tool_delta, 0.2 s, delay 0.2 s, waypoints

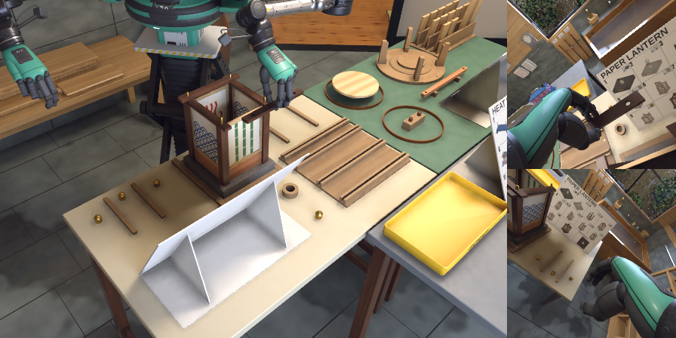R -518 658 982, 0 100 0, 71 0 -70, 36, tips 15 21 124, 24 72 125, 6 72 125, -10 40 66, -21 39 60. L 59 672 990, 1 100 -2, -68 2 73, 17, tips 14 -28 124, 24 -60 125, 6 -60 125, -10 -43 56, -22 -42 51. Base. Camera 980, 0 67 74, 100 -1 0

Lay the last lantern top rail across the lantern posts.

R501500500t500499500i500500500m500500500r500500499l501500499 L526554494497498504485t501486496i499506498m500507497r501501501l500500500 B500500500
